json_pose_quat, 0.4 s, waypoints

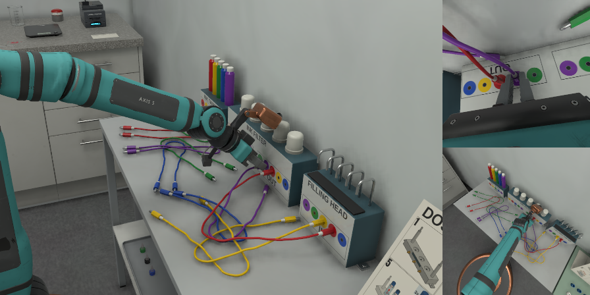R 715 127 69, 73 5 -68, -8 100 0, 13. Camera 240 -906 710, 29 84 -46, 95 -32 2
{"arm": {"position": [0.715, 0.127, 0.069], "rotation": [0.399, -0.035, 0.916, 0.014], "gripper": 0.013}}

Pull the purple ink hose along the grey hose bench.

{"arm": {"position": [0.712, 0.127, 0.073], "rotation": [0.395, -0.039, 0.918, 0.017], "gripper": 0.026}}
